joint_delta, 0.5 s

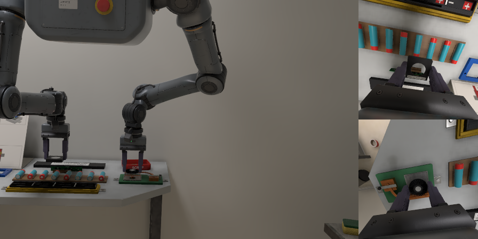R joints 41 20 -84 86 -71 -44 135, 332 -60 46, 0 0 -100, -17 99 0, 47. L joints -18 2 -7 108 17 -90 0, 321 231 76, 0 0 -100, -17 99 0, 57. Torso joints 654. Base. Camera -1198 -365 460, 99 9 -14, 10 -99 5

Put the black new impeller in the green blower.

R493500494484527501474496 L500500500500500500500490 B500500500
